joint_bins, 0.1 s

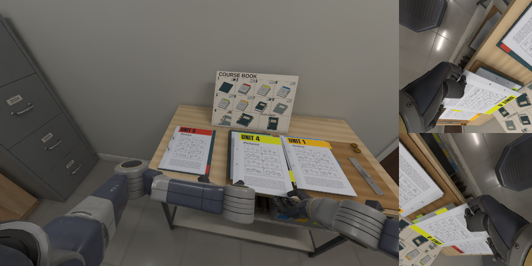R joints 77 89 -115 127 43 -42 -130, 452 -223 90, 90 34 -26, -25 -10 -96, 0, tips 22 67 104, 21 76 126, 3 75 127, -14 78 121, -28 80 109. L joints 5 59 -86 105 24 -91 -107, 451 -81 90, 91 -32 -27, 25 -9 96, 0, tips 22 -68 105, 21 -76 126, 3 -76 127, -13 -79 122, -28 -80 110. Torso joints 525. Base. Camera 116 13 594, 73 14 -66, 19 -98 0

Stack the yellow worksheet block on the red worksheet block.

128 128 128 128 128 128 128 0 128 128 128 128 128 128 128 128 128 128 128 128 128 128 128 129 128 128 128 128 128 128 0 128 128 128 128 128 128 128 128 128 128 128 128 128 128 128 128 129 134 128
